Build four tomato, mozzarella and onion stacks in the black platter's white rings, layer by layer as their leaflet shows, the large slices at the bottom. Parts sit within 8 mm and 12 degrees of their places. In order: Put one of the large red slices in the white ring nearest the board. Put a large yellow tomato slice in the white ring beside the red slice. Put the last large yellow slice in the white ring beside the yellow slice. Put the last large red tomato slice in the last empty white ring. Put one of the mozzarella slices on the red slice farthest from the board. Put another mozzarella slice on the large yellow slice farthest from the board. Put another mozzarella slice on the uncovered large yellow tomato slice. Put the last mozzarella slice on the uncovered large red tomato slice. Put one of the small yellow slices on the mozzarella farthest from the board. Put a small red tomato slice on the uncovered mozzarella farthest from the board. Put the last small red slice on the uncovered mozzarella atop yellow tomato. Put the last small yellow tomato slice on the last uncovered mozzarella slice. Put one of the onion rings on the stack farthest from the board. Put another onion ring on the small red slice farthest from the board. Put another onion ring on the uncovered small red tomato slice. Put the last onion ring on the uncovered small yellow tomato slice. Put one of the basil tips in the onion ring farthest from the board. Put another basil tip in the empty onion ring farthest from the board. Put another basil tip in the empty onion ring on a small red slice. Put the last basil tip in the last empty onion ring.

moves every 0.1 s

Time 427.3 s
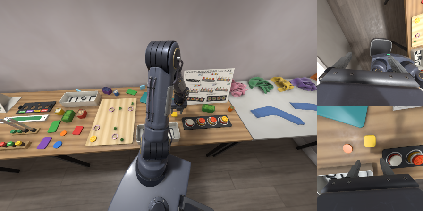C552 R530664362500600500600500504059e503540329 L390570200500600500535500594110e463529179 E430552

R443497500500499500500
R445497498
R444498497500499501500
R443498495500499501500
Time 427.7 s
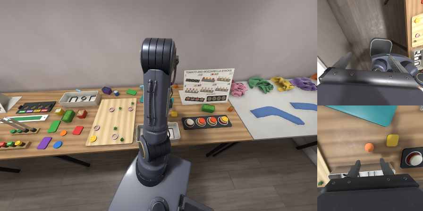C552 R509663362501600500600499505059e499537324 L390570200500600500535500594110e463529179 E430552

R444498494
R445498493
R444499491500499500500
R446500490
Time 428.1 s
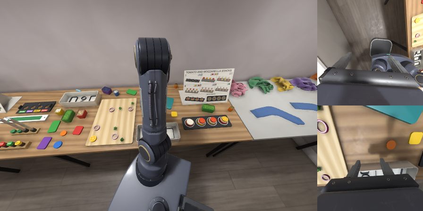C552 R481663359501600500600499507059e494536323 L390570200500600500535500594110e463529179 E430552

R446500489500499501500
R446500487
R446500485500499501500
R446501484
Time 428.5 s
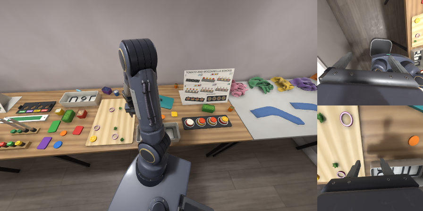C552 R460663355500600500600500508059e484537324 L390570200500600500535500594110e463529179 E430552

R447501483500499500500
R447502481
R449502480500499501500
R449503479
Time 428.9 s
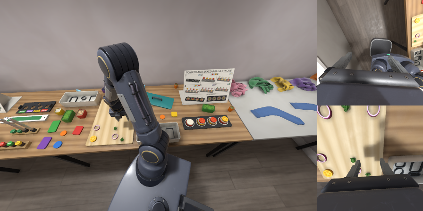C552 R435664347501600500600499510059e470540322 L390570200500600500535500594110e463529179 E430552

R448503477500499501500
R450504477500499500500
R451505476500498500500
R452506475
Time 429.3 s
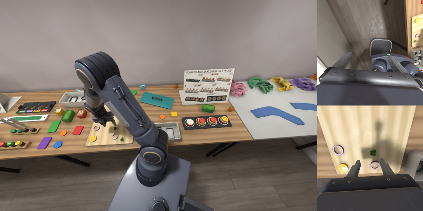C552 R412666338501600501599499511059e455545317 L390570200500600500535500594110e463529179 E430552

R451507473500499501500
R454510473500499501500
R455513472
R463518476500499501500
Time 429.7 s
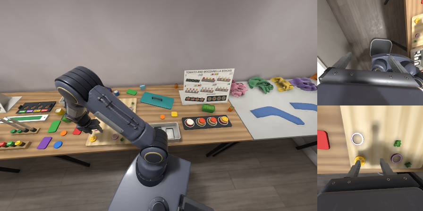C552 R391671326501600500599499513059e440553310 L390570200500600500535500594110e464529179 E430552

R473522482
R484522490
R494517496
R500509500
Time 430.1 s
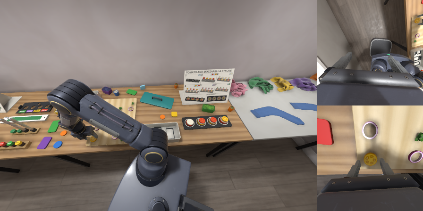C552 R383680321500600500599500514059e432561308 L390570200500600500535500594110e464529179 E430552

hold
hold
R501499500500499500500
hold
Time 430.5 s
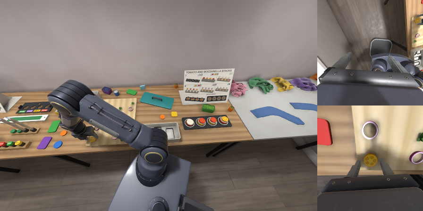C552 R383681321500600500599500514059e432562308 L390570200500600500535500594110e464529179 E430552

hold
hold
hold
R502500500
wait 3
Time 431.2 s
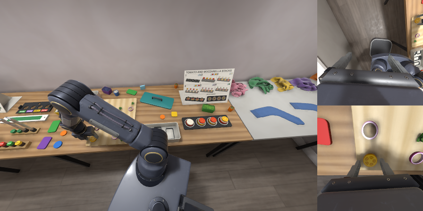C552 R383681321500600500599500514059e432562308 L390570200500600500535500594110e464529179 E430552

R501504501
R501509501
R501509500
R501505500
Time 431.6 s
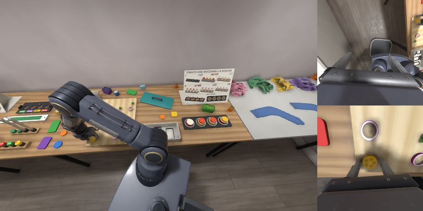C552 R384684321500600500599500514059e430563308 L390570200500600500535500594110e464529179 E430552

R501502500
hold
hold
R501499500500500500495
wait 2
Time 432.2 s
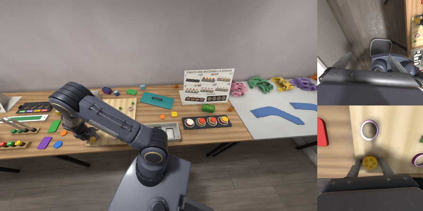C552 R384684321500600500599500514059e430564309 L390570200500600500535500594110e464529179 E430552

hold
hold
R501499500500500500495
hold
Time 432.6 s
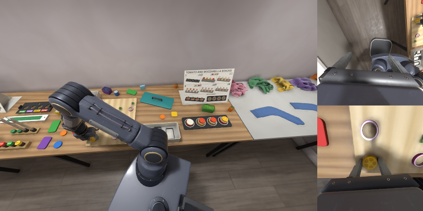C552 R384684321500600500599500514049e430564309 L390570200500600500535500594110e464529179 E430552

R501500500500500500494
hold
hold
hold
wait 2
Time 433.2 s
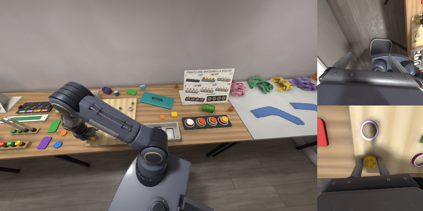C552 R384684321500600500599500514043e430564309 L390570200500600500535500594110e464529179 E430552

hold
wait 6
R502490500
R504480502
R513472509
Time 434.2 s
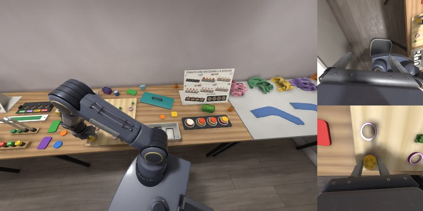C552 R385679322500600500599500514043e432561309 L390570200500600500535500594110e464529179 E430552

R524471515
R535475521
R543481525
R549485528
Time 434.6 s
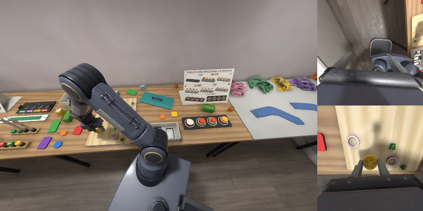C552 R401669332500600500599500514043e445550313 L390570200500600500535500594110e464529179 E430552

R549488527
R549491525
R551492524
R551493522
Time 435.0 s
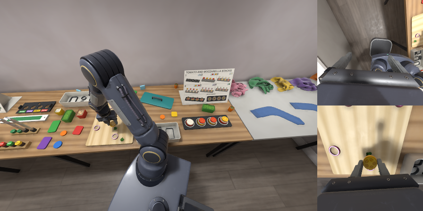C552 R422666342500600500599500515043e460543319 L390570200500600500535500594110e463529179 E430552

R552494521
R553495520
R553495518
R554496517
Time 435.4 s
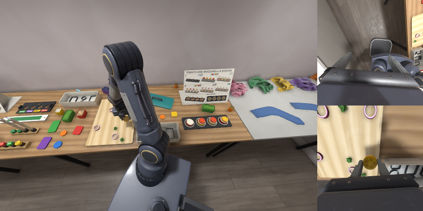C552 R442664350500600500599500514043e475539323 L390570200500600500535500594110e463529179 E430552

R555496516
R555497514500500500500
R555497512
R555498510
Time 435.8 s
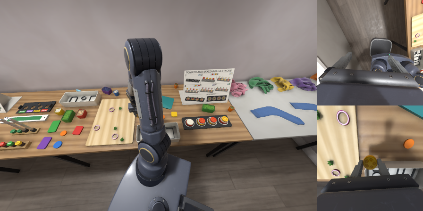C552 R468663356500600500599500515043e489536323 L390570200500600500535500594110e463529179 E430552

R556498508
R557499507
R557499506
R555499505
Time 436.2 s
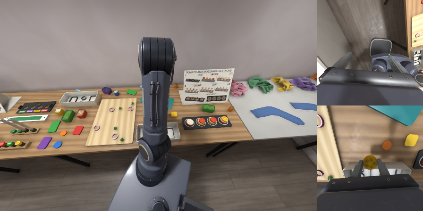C552 R493662359500600500599500514043e498535321 L390570200500600500535500594110e463529179 E430552

R556500503
R556500501
R556501499
R557501497
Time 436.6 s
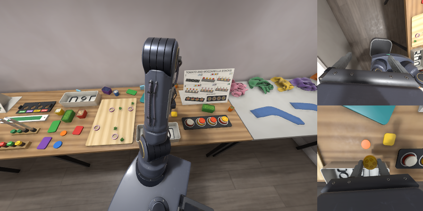C552 R517663359500600500599500514043e501536322 L390570200500600500535500594110e463529179 E430552

R557502496
R557503495
R555504494
R555505492
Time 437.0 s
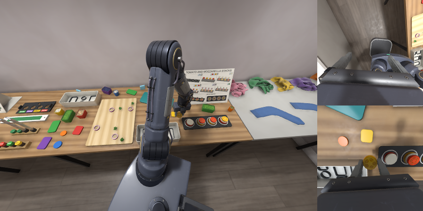C552 R538664357500600500599500514043e504540330 L390570200500600500535500594110e463529179 E430552

R554506490
R548508490
R540510491500500500500
R526513494
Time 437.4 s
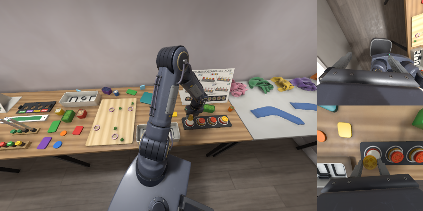C552 R560668352499600500599501514043e512548338 L390570200500600500535500594110e463529179 E430552

R513513497
R504508498
R501502499
hold
hold
